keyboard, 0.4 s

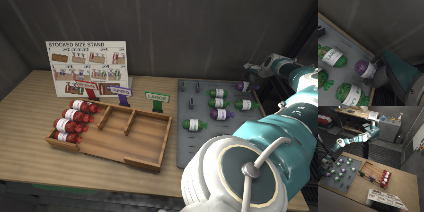R 460 552 639, 1 100 -1, 8 1 100, 33, tips 15 13 124, 15 77 125, 6 45 63, -10 43 56, -22 42 51. Base. Head -55 48. Camera 1472, 0 75 67, 100 0 0

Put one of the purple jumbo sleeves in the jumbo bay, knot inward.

> a32 r14 w28 e2 x15
